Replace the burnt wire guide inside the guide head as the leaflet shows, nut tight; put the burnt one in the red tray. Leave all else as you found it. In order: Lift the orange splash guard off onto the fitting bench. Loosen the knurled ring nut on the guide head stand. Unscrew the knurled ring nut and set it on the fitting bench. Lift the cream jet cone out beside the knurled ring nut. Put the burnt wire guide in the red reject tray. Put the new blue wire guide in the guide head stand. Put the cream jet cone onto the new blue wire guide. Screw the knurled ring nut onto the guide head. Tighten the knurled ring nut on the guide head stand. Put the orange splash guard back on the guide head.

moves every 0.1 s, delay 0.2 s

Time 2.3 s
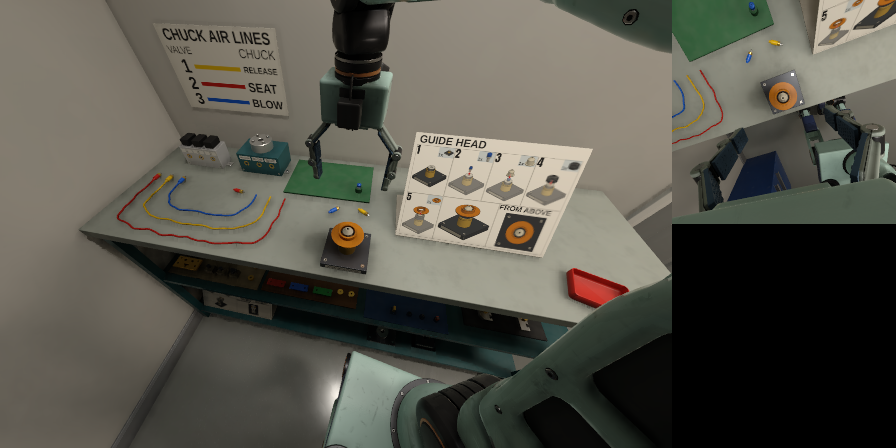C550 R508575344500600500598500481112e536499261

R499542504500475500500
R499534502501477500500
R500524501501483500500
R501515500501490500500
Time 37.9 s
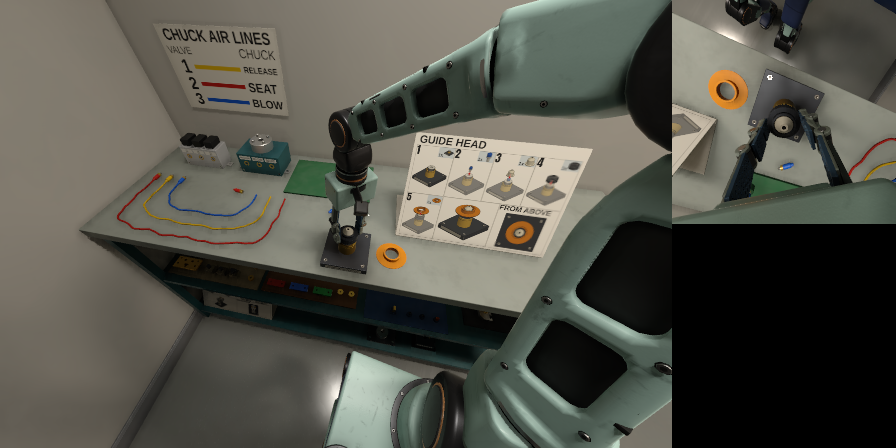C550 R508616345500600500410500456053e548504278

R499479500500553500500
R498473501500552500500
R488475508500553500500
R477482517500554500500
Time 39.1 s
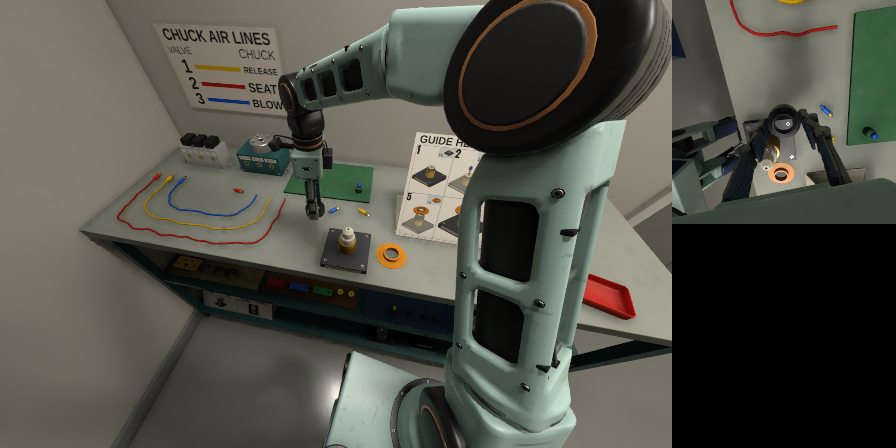C550 R484610363501600499515501599053e532513295

R491536508501554500500
R495531503501550501500
R499524501501531501500
R500518500
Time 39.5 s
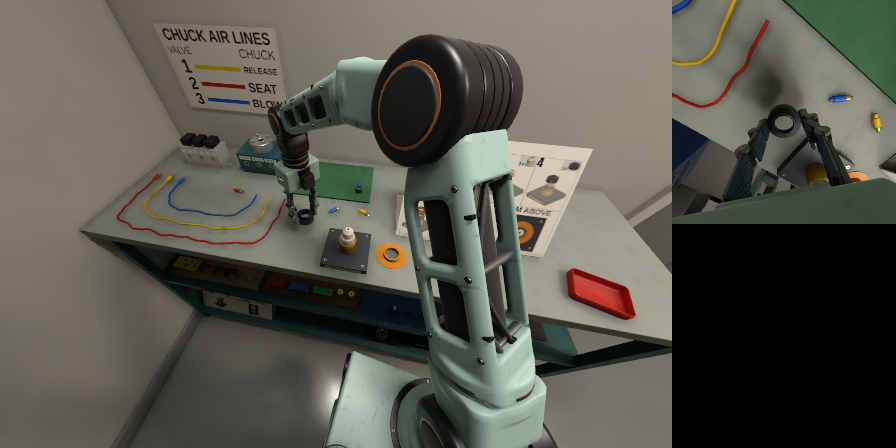C550 R477628369501600499587500548053e520521303

R501512500
R500506500501500500500
hold
hold
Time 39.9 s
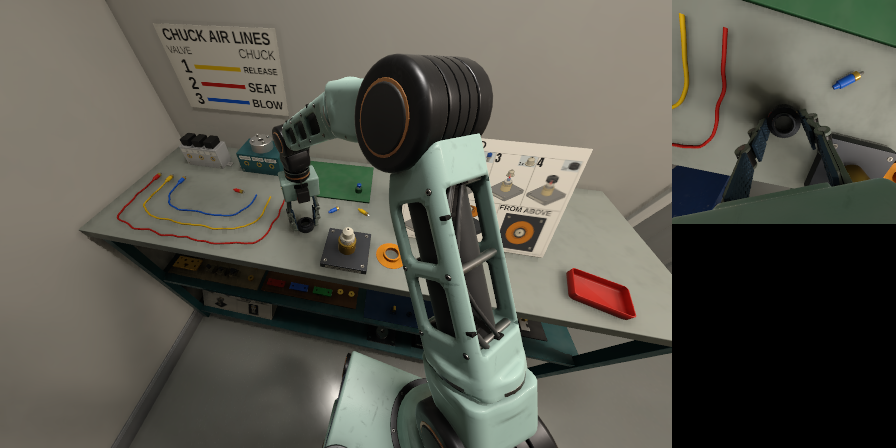C550 R476635369500600499595500532053e519523304

R500501500
R500500500500500500517
hold
hold
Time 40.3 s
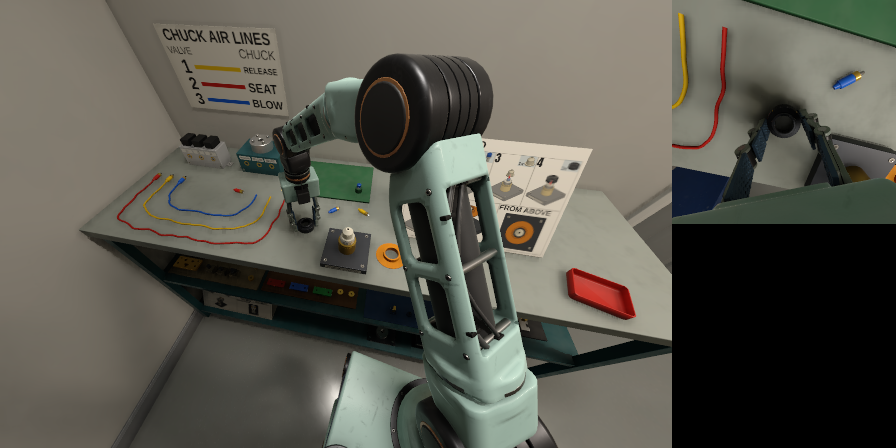C550 R476635369500600500595500532053e519523305

hold
hold
hold
R500497500
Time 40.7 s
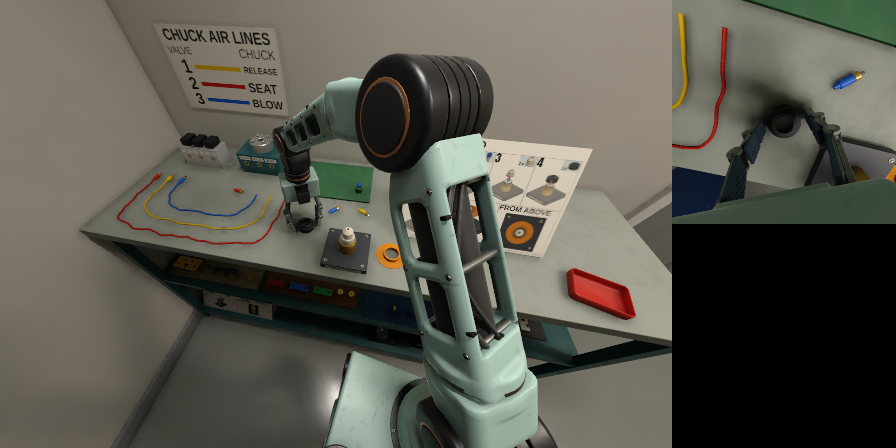C550 R476635369500600500595500532070e519523304

R500492500
R500485500
R500480500500500500476
R502475499
R504470497
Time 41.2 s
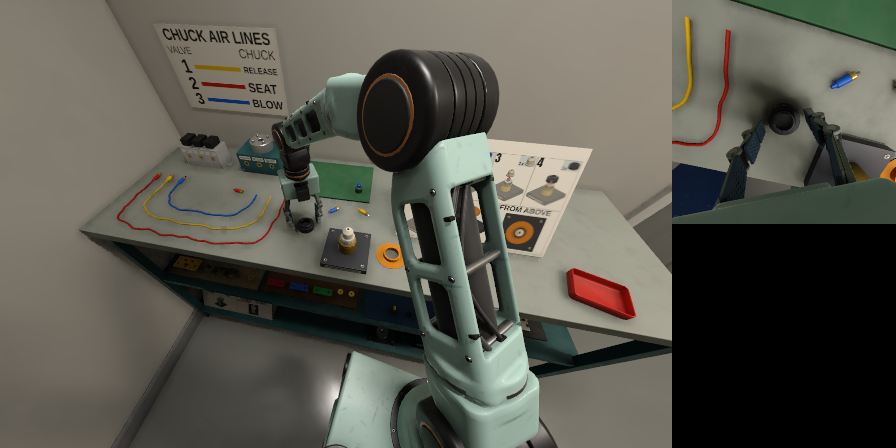C550 R476632369500600500595500532070e519521303

R509464493
R515462488
R523466483
R527472480
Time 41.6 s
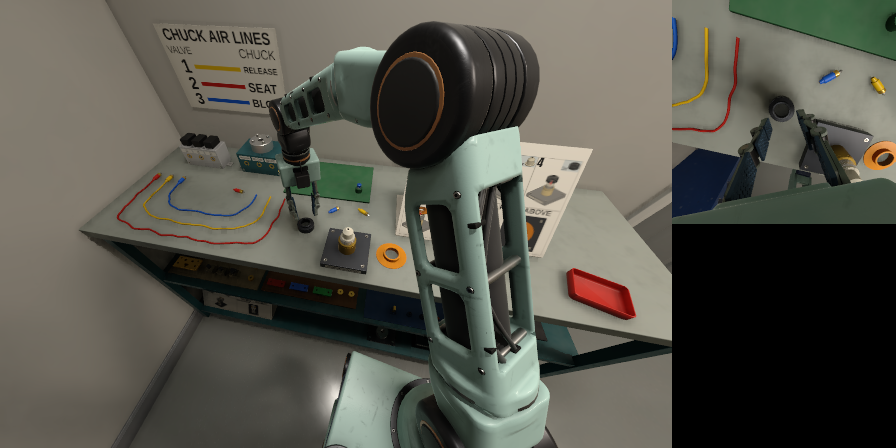C550 R479616367500600500595500532046e524514295

R531478477
R533485475
R535491474
R534496474
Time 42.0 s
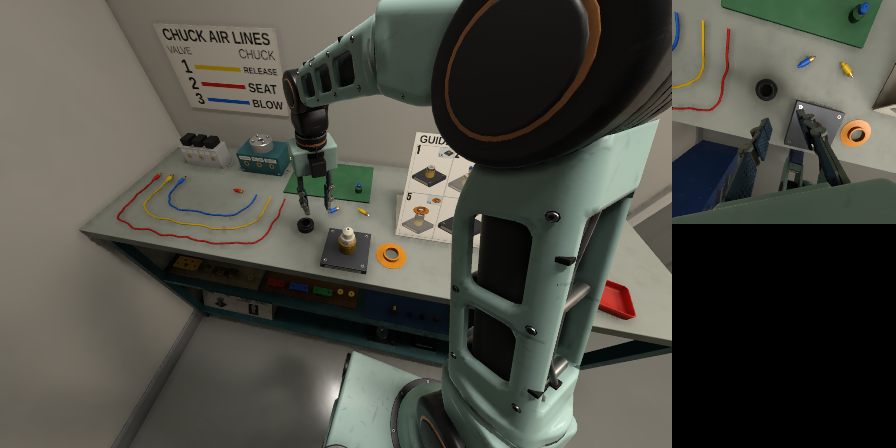C550 R490606359500600501595500532046e529507285

R529501478
R523505483
R514508489
R508508494
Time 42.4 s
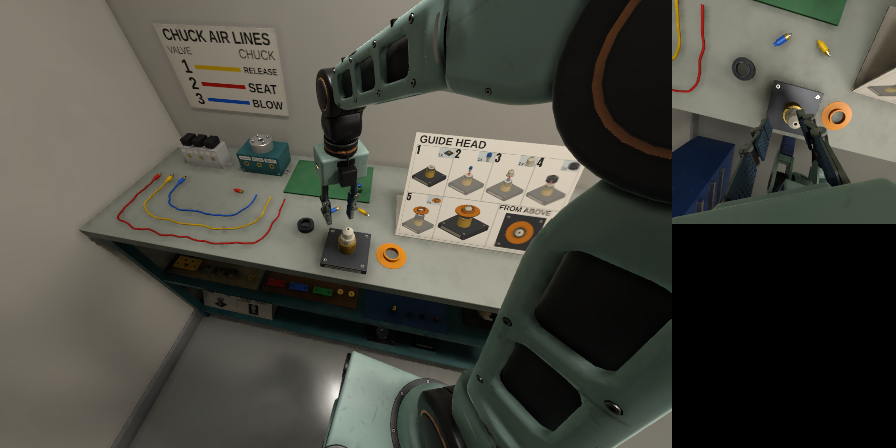C550 R504603348499600501595500532046e535502272

R503505498
R501502500
hold
hold
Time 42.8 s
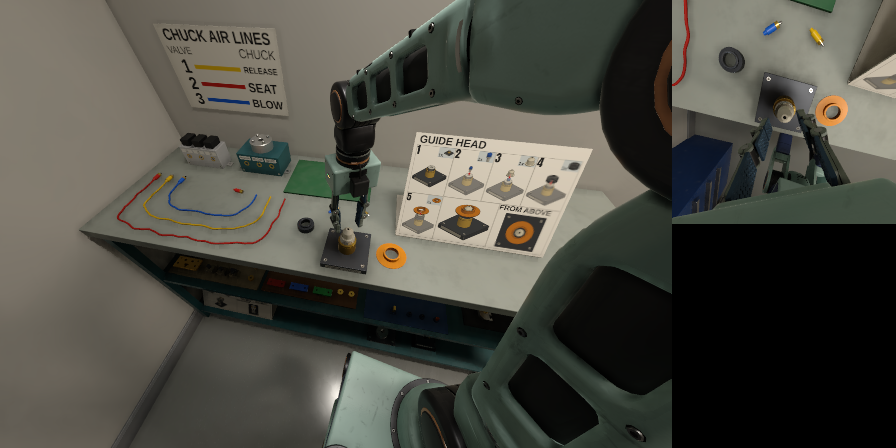C550 R508606345500600500595500532046e536501269

R500506500
R500512501
R500517501
R500517500
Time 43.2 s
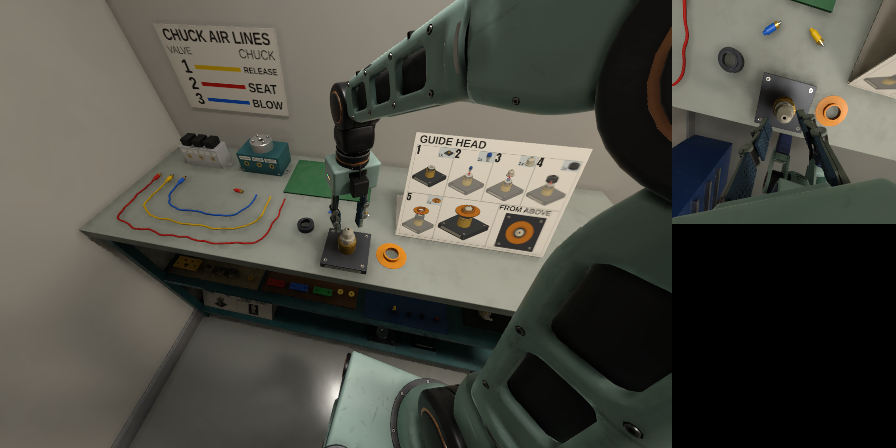C550 R508608345500600500595500532046e536501270

R500513500
R500507500
R500503500
hold
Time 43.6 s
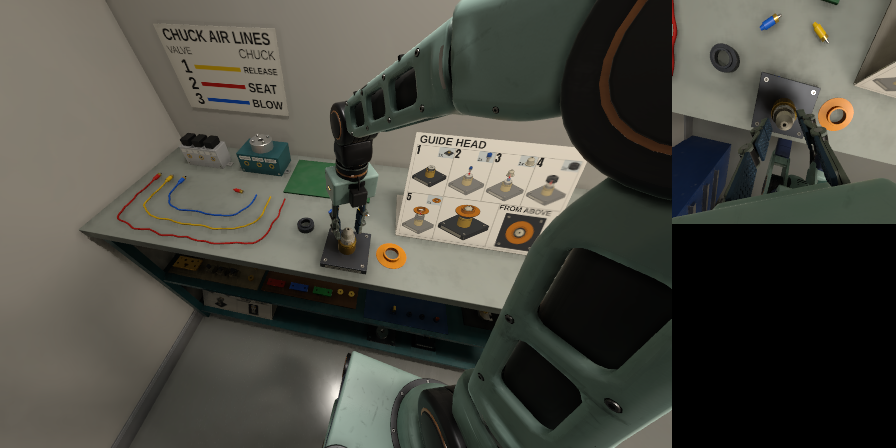C550 R508614345500600500595500532046e536502273

hold
R500500500500500500467
hold
hold
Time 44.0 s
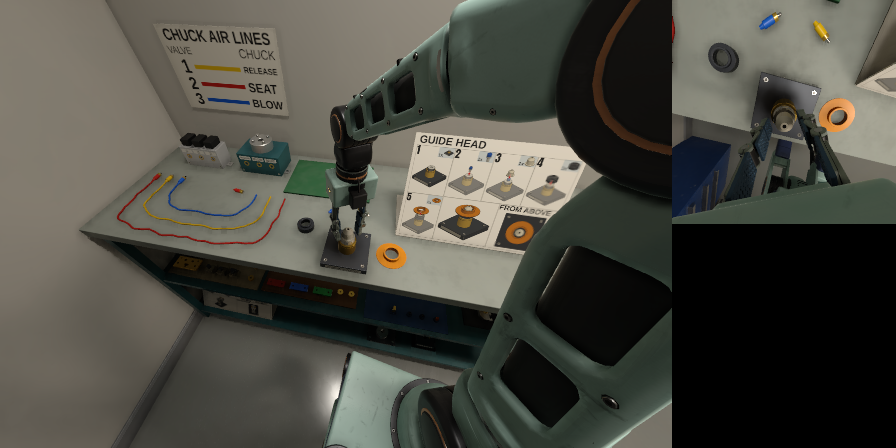C550 R508615345500600500595500532046e536502273

hold
hold
hold
hold
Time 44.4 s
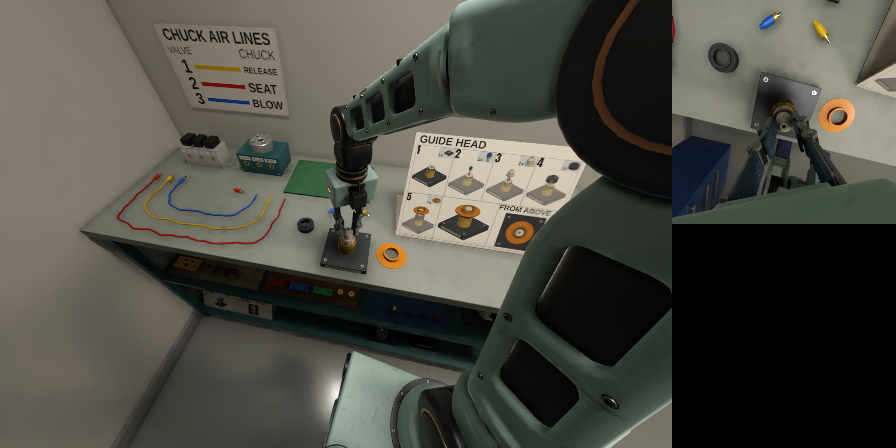C550 R508615345500600500595500532027e536502273

hold
R500496500
R500491500
R500485500
R498481500
R488480502
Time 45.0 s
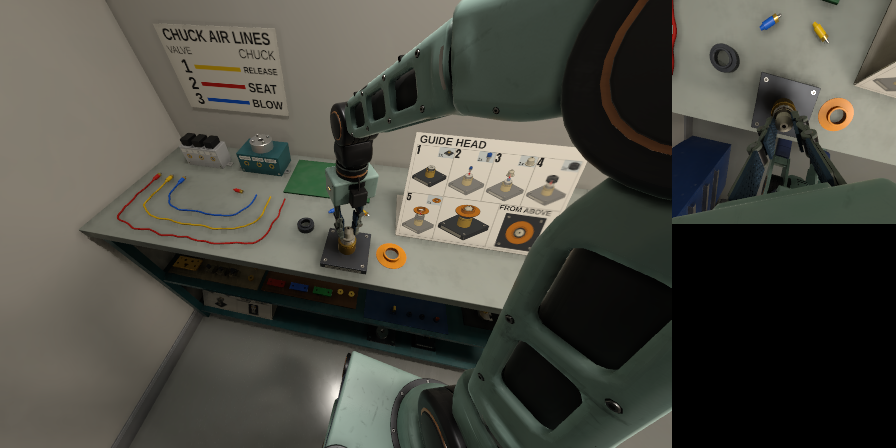C550 R508613345500600500595500532027e536502272

R476484505
R464495508
R457506510
R457518509
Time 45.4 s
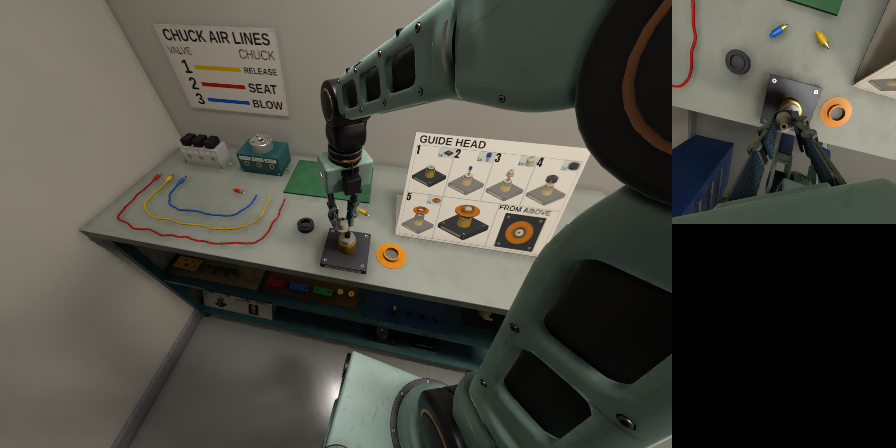C550 R503605346500600500595500532027e535502271

R462527508
R470535506
R477540505
R487538503
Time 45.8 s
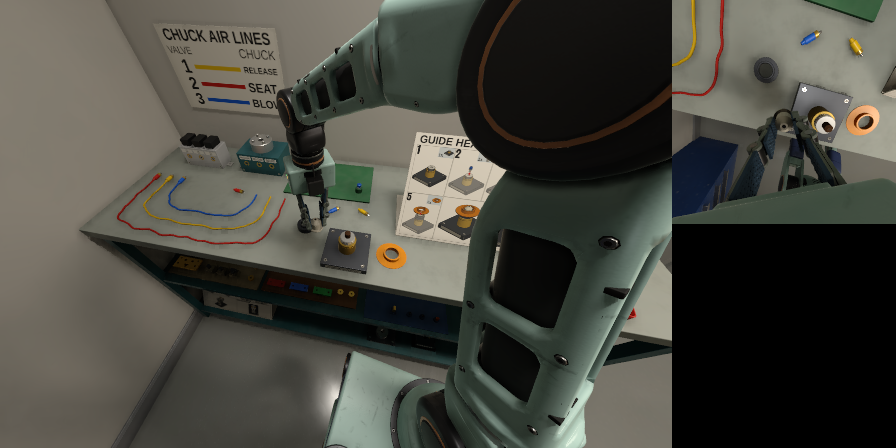C550 R485612350501600499595499532027e528506283

R495534501
R499526500
R500520500
R500513500
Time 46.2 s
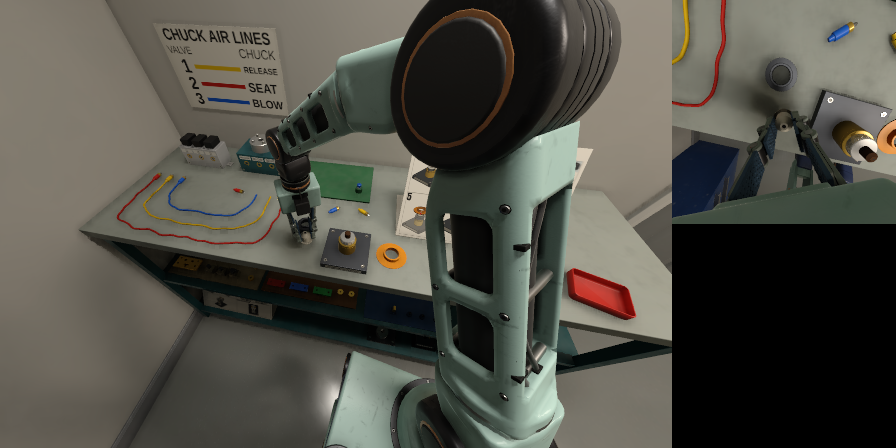C550 R478628351500600500595500532027e523512291

R500506500
hold
hold
hold
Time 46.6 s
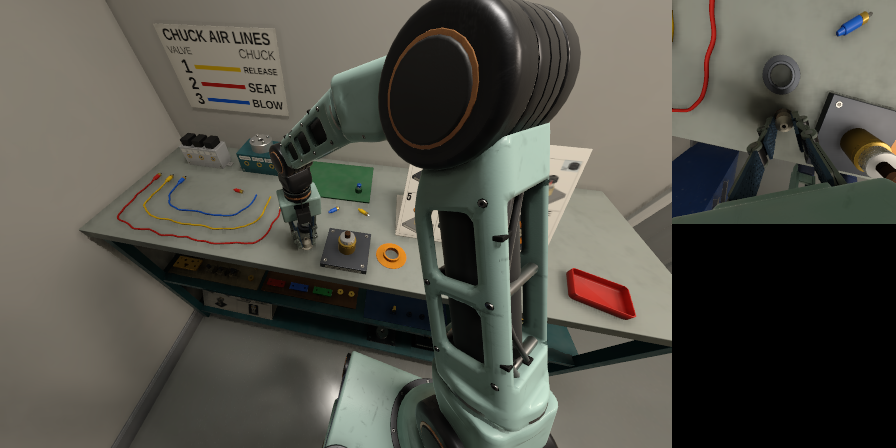C550 R478634351500600500595500532027e522514294

R501501500500500500519
hold
R500500500
hold
hold
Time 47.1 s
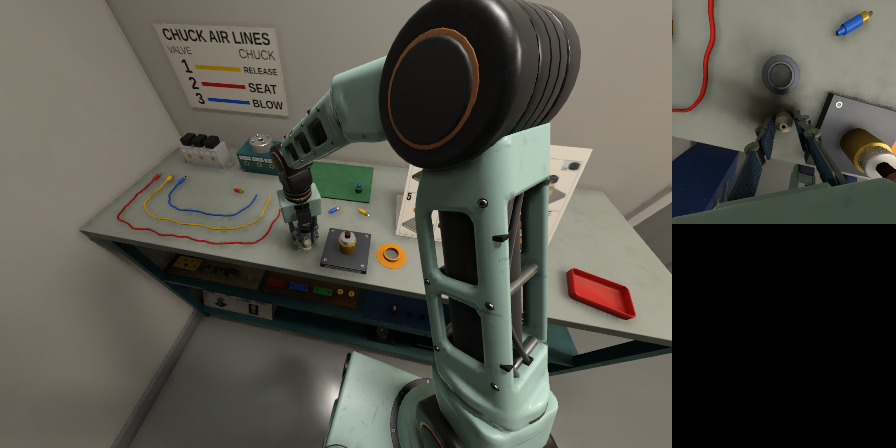C550 R478634351500600500595500532038e522514294

hold
R500496500
R500490500
R500483500
R501478500500500500488
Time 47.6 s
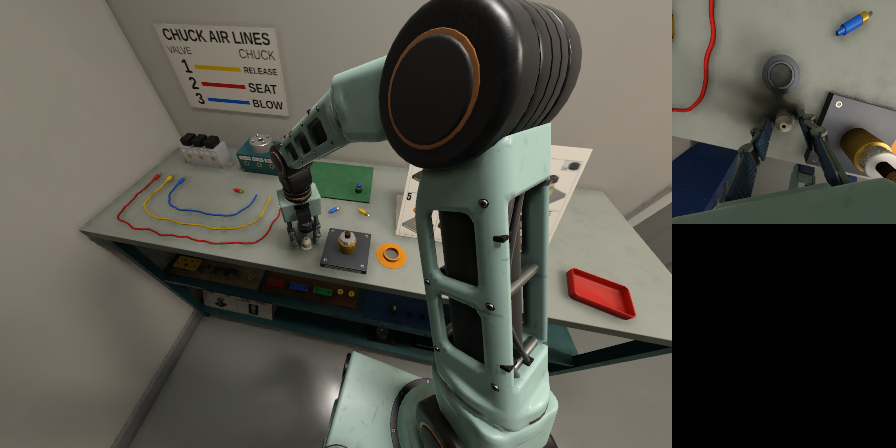C550 R478634351500600500595500532046e522513293

R503473500
R505469499
R513466497
R521466495
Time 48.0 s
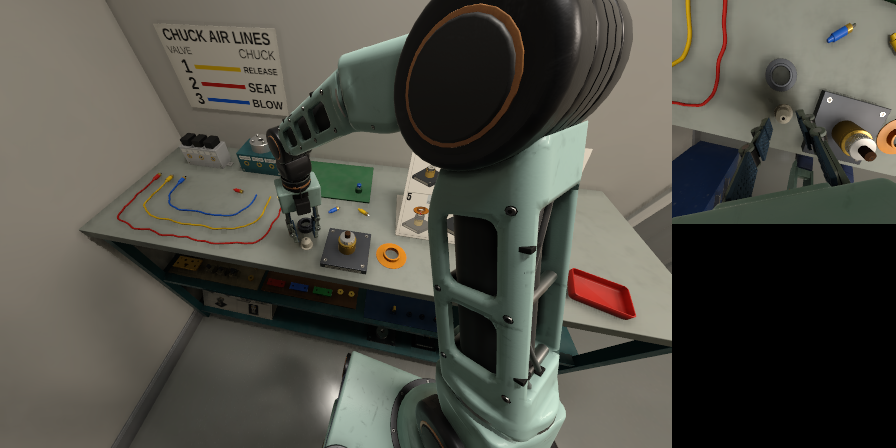C550 R479624351500600500595500532040e524511289

R529472494
R535479493
R538488492
R539494491
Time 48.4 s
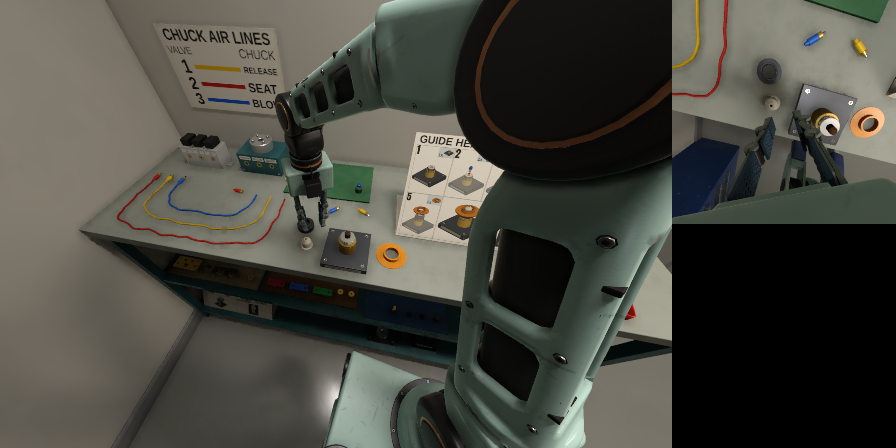C550 R487610349500600501595500532034e530505280

R533501493
R525505495
R516508497
R509508498
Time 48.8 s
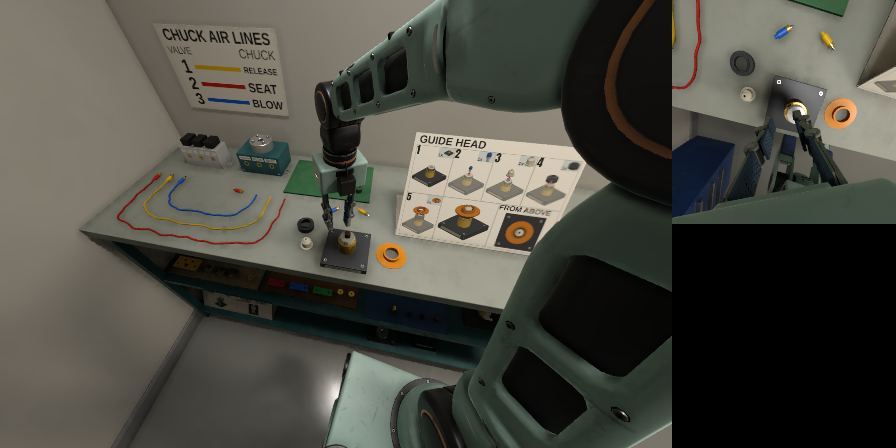C550 R504607346499600500595500532034e536501271

R503506499
hold
hold
hold
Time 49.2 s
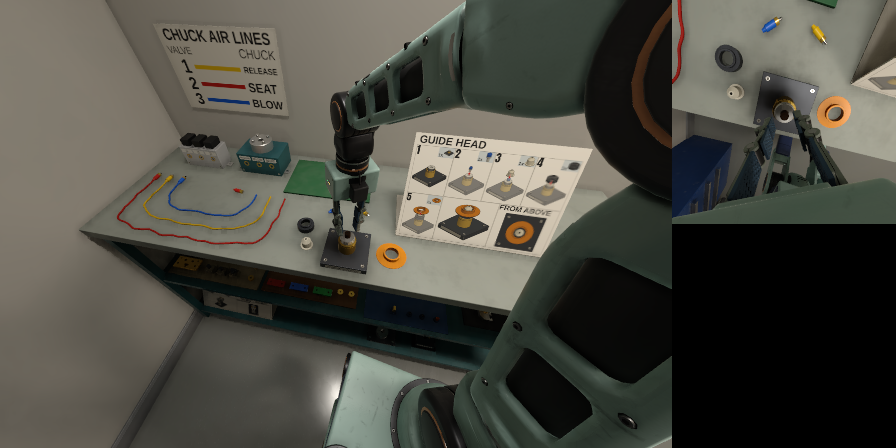C550 R508610345500600500595500532034e536501271

R500504501
R501509501
R501512501
R500512500
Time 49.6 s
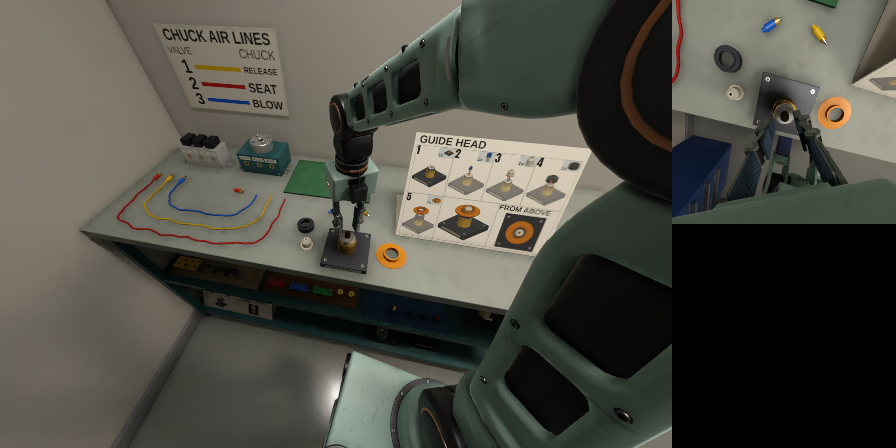C550 R508612345500600500595500532034e536502272

R500510500
R500506500
hold
hold
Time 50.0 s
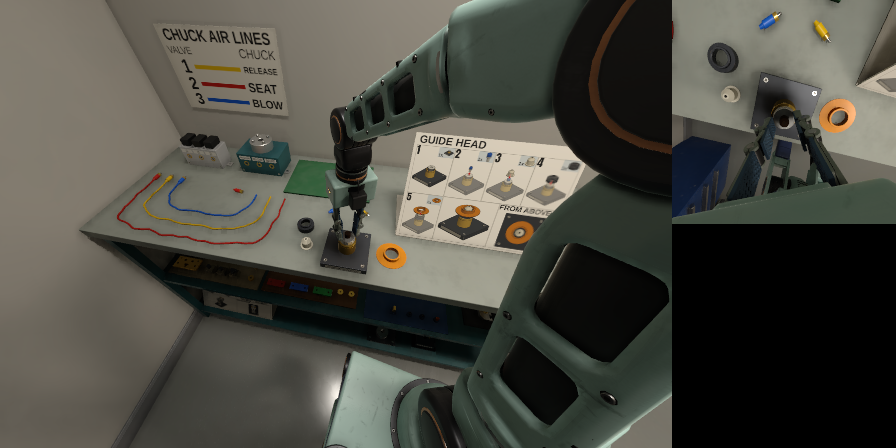C550 R508616345500600500595500532034e536502273

R500500500500500500466
hold
hold
hold
hold
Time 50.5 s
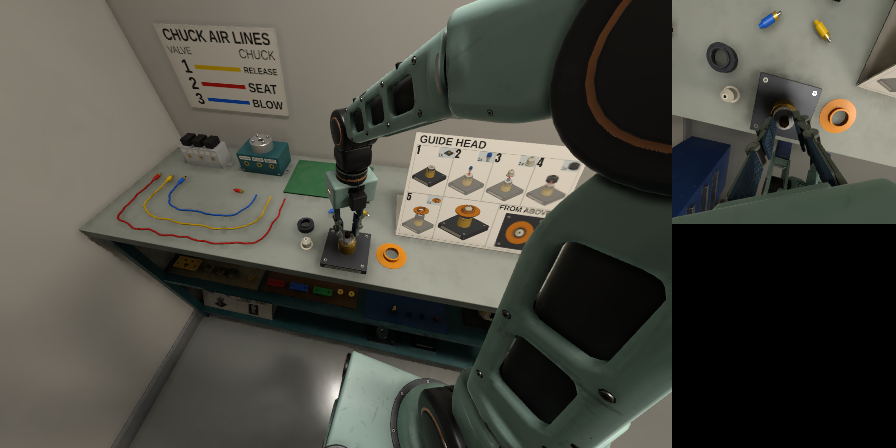C550 R508616345500600500595500532026e536502274

hold
hold
hold
R500496500
R500492500
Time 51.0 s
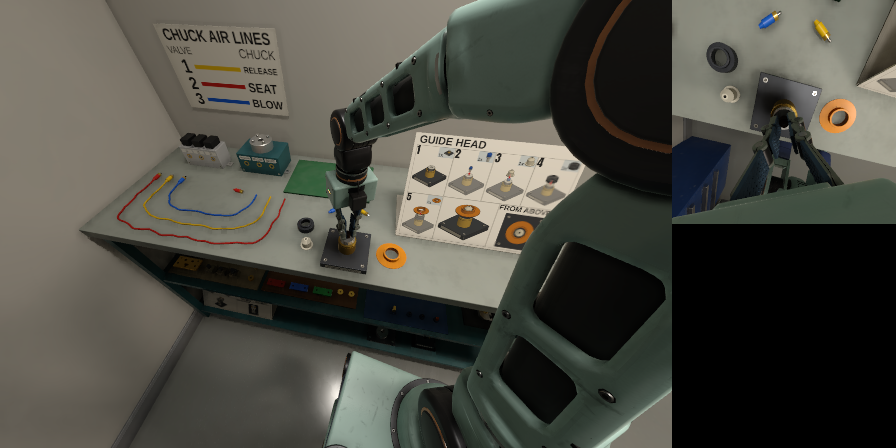C550 R508616345500600500595500532015e536502274

R500486500
R502482499
R514484497
R529488495
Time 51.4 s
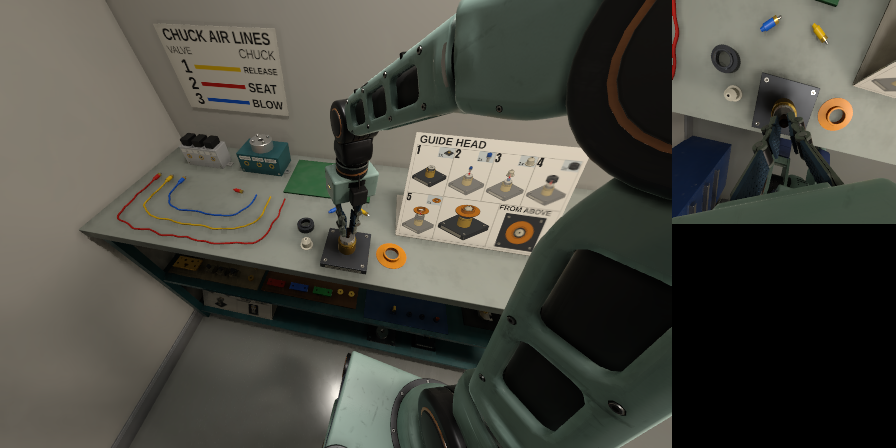C550 R508611345500600500595500532015e536502271

R542492492
R549495490
R551497489
R552498490
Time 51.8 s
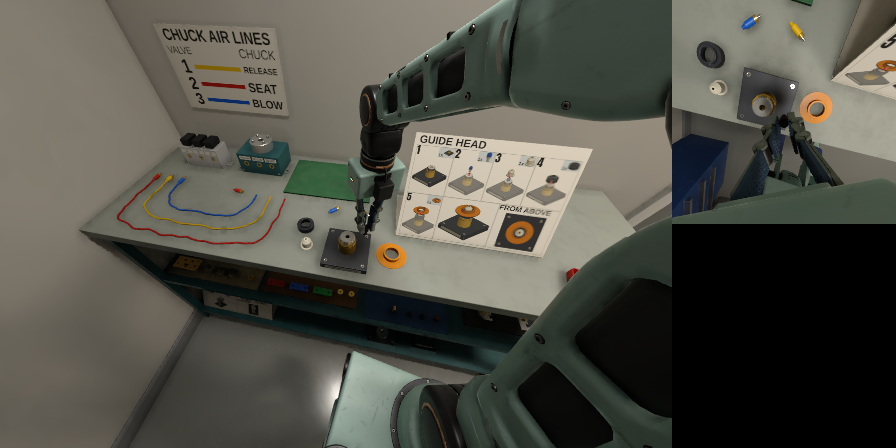C550 R522607343499600500595500532015e539500265

R552498490
R551499490
R552499489
R551499489
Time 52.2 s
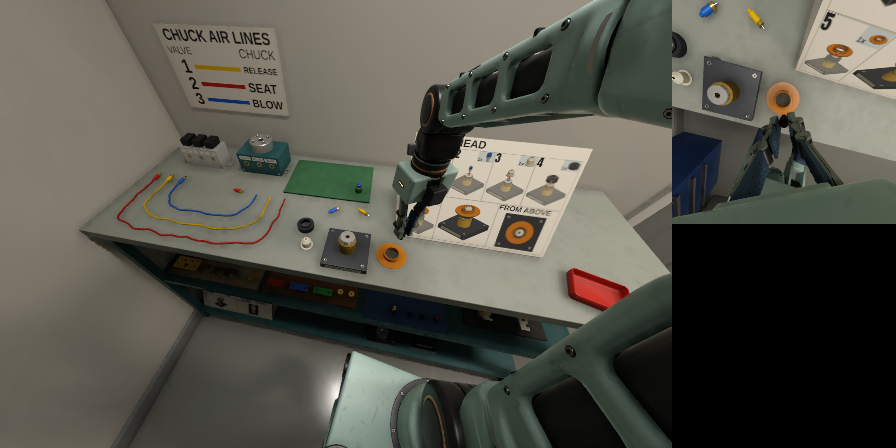C550 R545606338499600500595501532015e541499258

R551500490
R552501490
R552501490
R552501490
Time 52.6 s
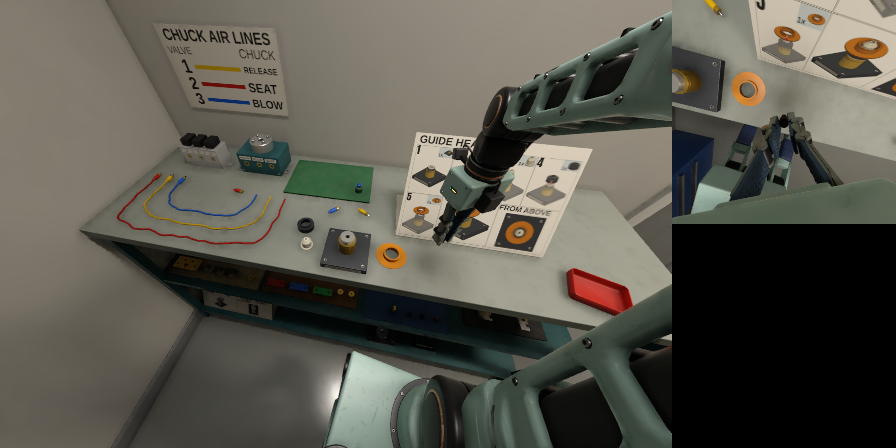C550 R570606333499600500595501532015e544499257

R552502490500501498500
R552502490
R553502490
R552503490
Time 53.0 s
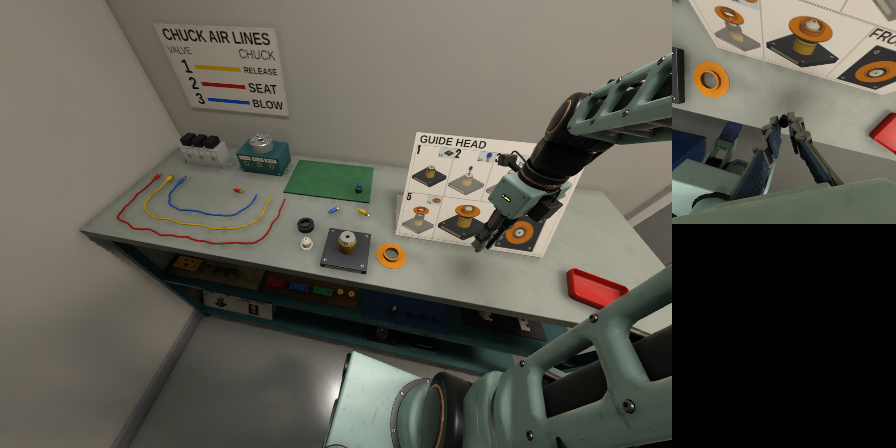C550 R590607329500600500595500532015e547499260

R551503490
R552503490
R552504490
R552505490
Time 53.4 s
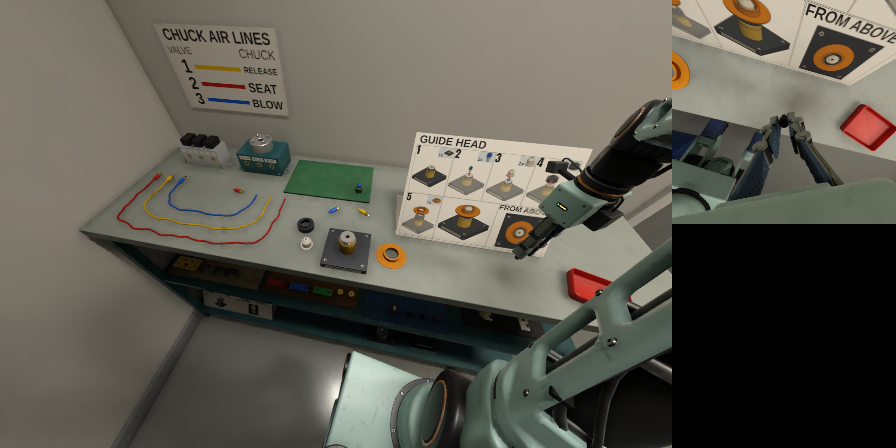C550 R615608324500600500595500532015e557502268

R551506490
R551507489500500499500
R550508490
R550509490
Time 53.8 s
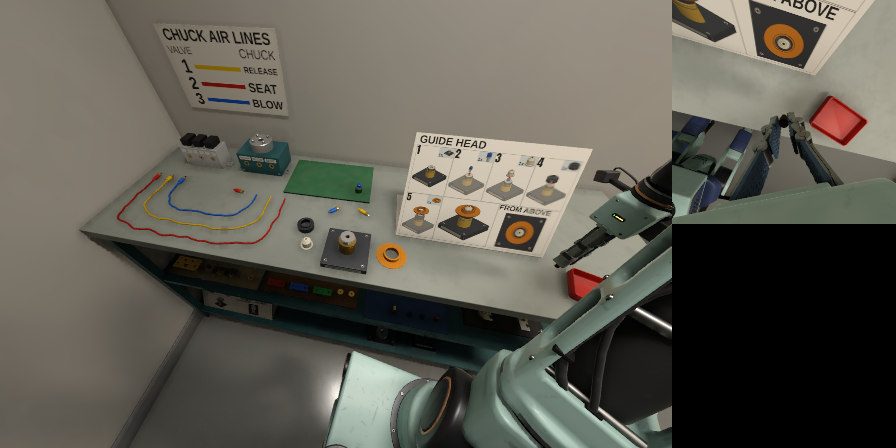C550 R638611319500600500595500532015e569508276

R550511491500500499500
R547513491
R538515493
R529516495
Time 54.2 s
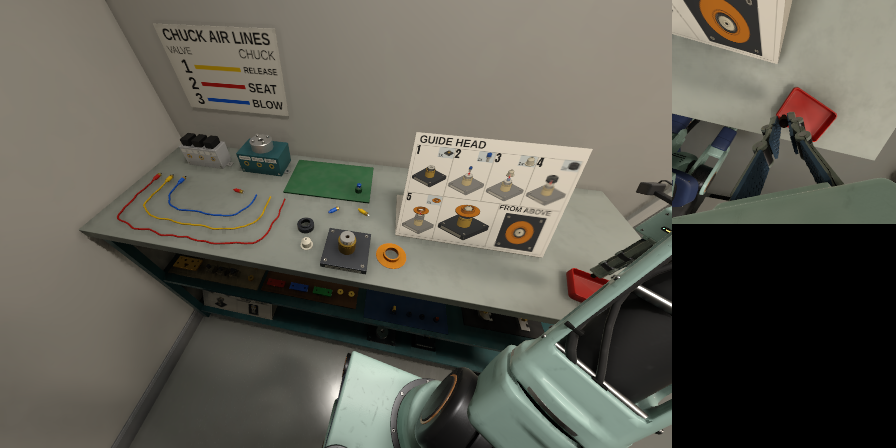C550 R657614315499600500595501532015e580514280

R517514497
R508512499
R503507500
hold
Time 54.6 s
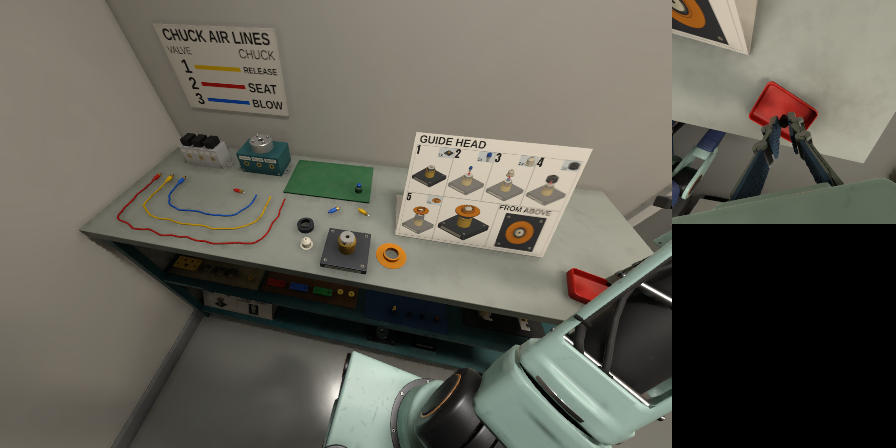C550 R668621313500600500595500532015e590521282

hold
R499499500
hold
hold
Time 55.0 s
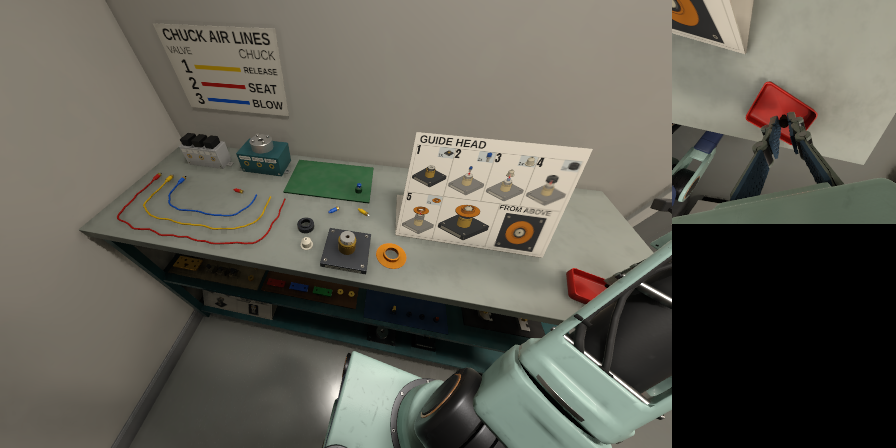C550 R668622313500600500595500532015e591522282

R500504500
R500508500
R500513500
R500515500
R500513500
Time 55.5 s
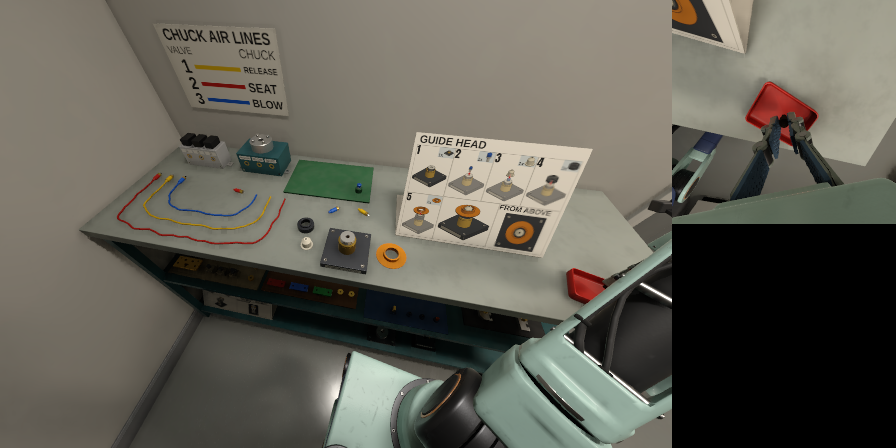C550 R668625313500600500595500532015e592523283

R500510500
R500506500
R500504500
hold
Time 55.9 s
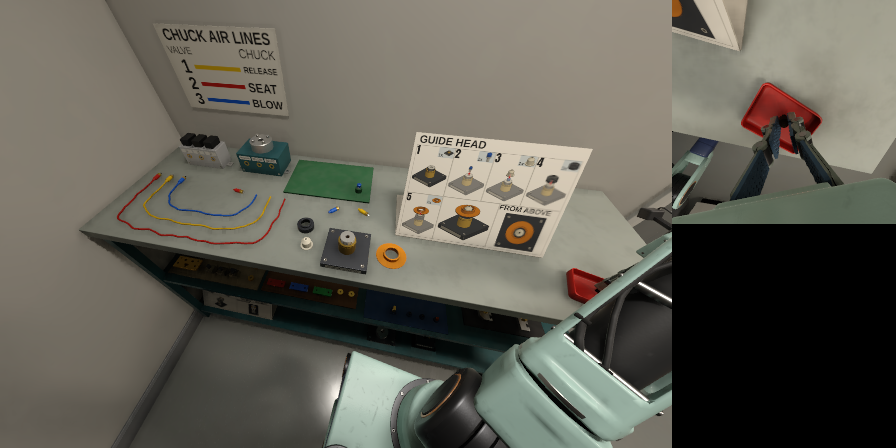C550 R668630313500600500595500532015e593524283

hold
R500501500500500500519
hold
hold
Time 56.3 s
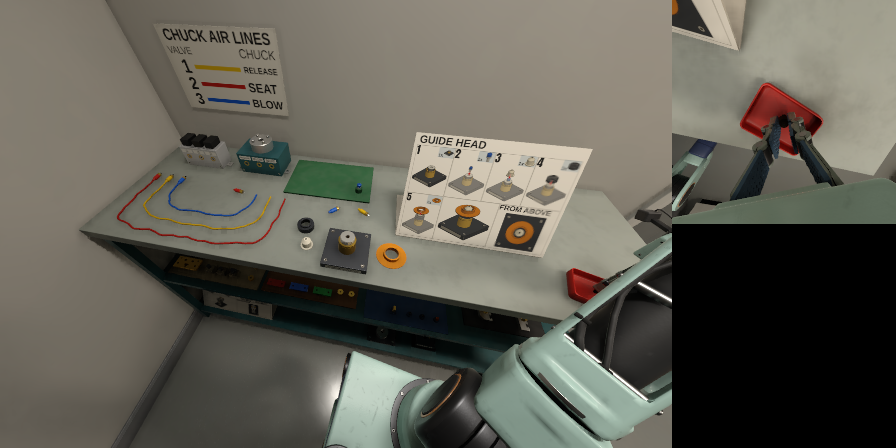C550 R668630313500600500595500532015e593524284

hold
hold
hold
R500497500
R500493500
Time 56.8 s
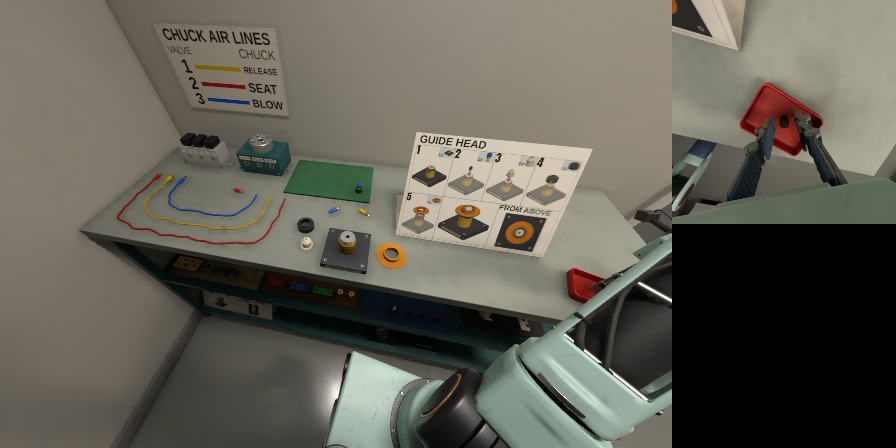C550 R668631313500600500595500532034e593524284

R500488500
R498485501
R488485505e488491502
R475487509
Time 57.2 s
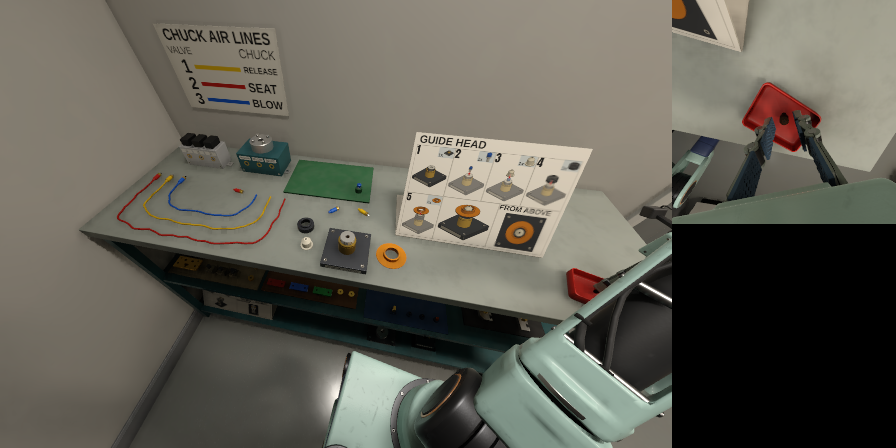C550 R668627313500600500595500532034e592523283

R462488514
R455489516
R451490517
R450491517
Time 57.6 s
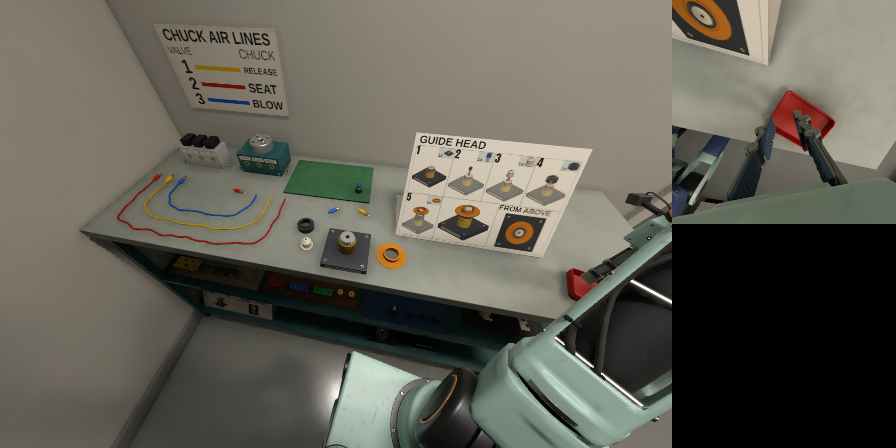C550 R653621319501600500595499532034e580515282

R449491517
R450492516
R450492516
R450492516
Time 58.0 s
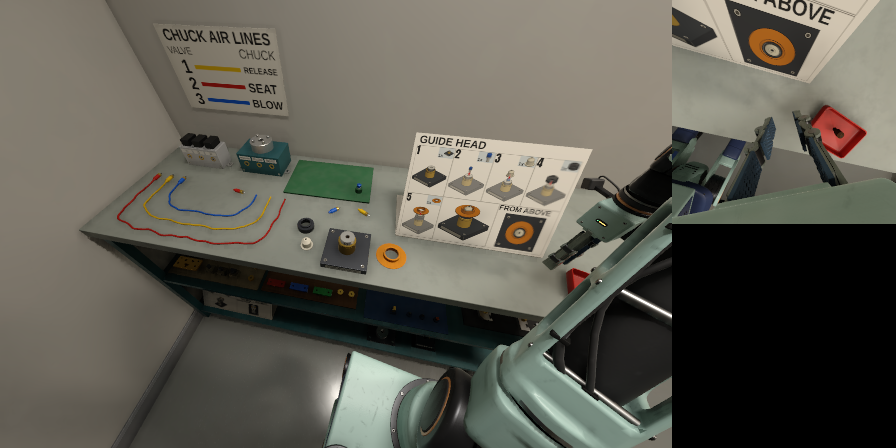C550 R634617325501600500595499532034e570509280

R448492517
R449493516
R449493516
R450493516
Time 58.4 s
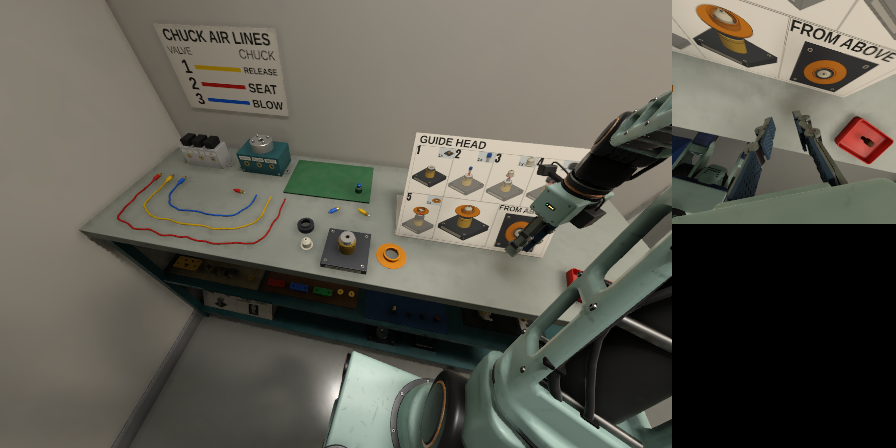C550 R611614332501600500595499532034e559504275

R450493517
R449493517
R449494517
R450495518
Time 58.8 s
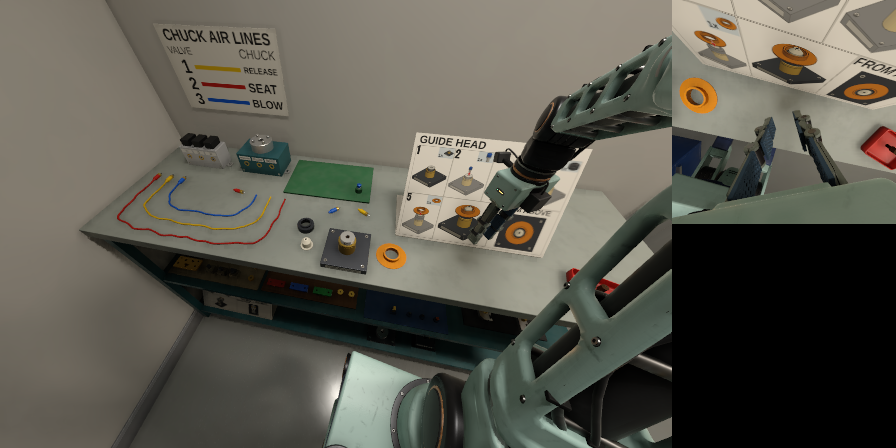C550 R589611340501600500595499532034e551502271

R451496519
R451496520
R451497522
R452498524
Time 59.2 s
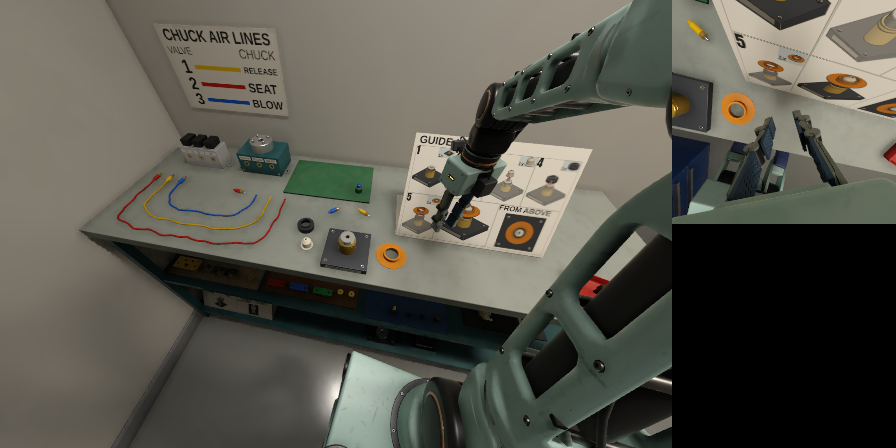C550 R567608348501600499595499532034e546501270

R454499527
R456501530
R460504534501500501500
R463506537e488515532
